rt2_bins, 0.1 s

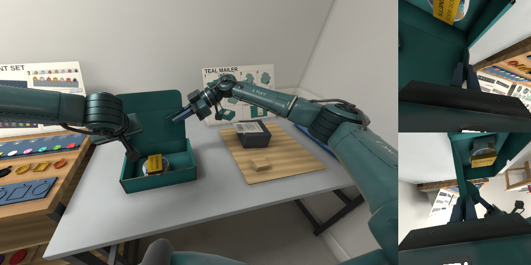R 567 -39 183, 2 87 -50, -99 -3 -10, 8. L 519 134 168, 64 17 -75, -27 96 -1, 10. Base. Camera 114 -19 460, 77 -18 -61, -22 -97 0

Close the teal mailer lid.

0 126 128 127 128 124 127 244 126 128 127 128 127 128 215 128 128 128
